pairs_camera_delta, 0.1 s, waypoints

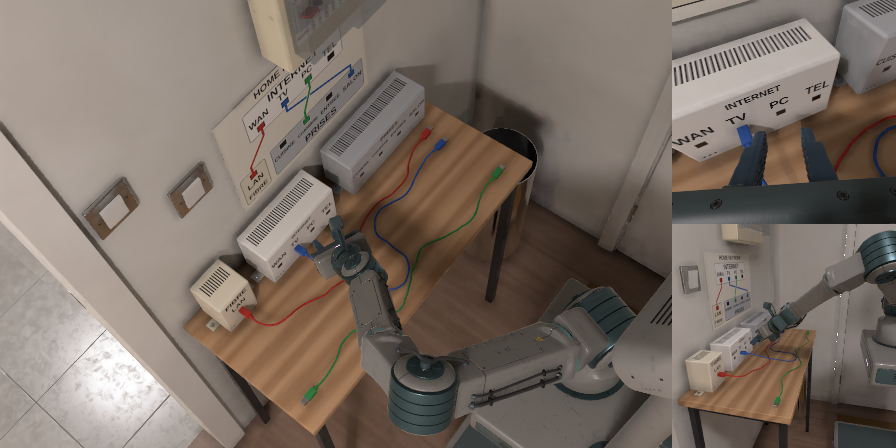R -21 35 1673, -33 -27 90, 86 -48 17, 33. Base. Camera 1574, -10 -48 -87

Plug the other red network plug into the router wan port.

position x=+33 y=-35 z=+17 rotation rx=+0.4 ry=+3.3 rz=+5.0 grip=+3 | base forward=+0 left=+0 turn_left=+0.0
